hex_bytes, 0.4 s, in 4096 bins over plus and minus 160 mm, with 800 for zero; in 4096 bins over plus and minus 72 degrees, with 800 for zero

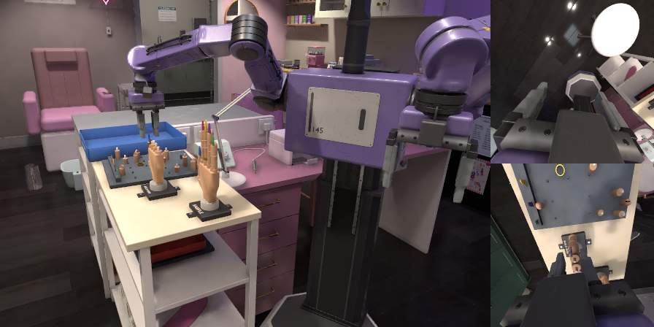R -287 299 1062, 2 100 -4, 87 0 48, 30. L 293 230 537, 0 100 0, -86 0 51, 94. Base. Camera 475, 1 35 94, 100 -2 0

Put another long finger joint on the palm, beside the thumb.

AB29957947F5811800AF0800800800800800800000800800800
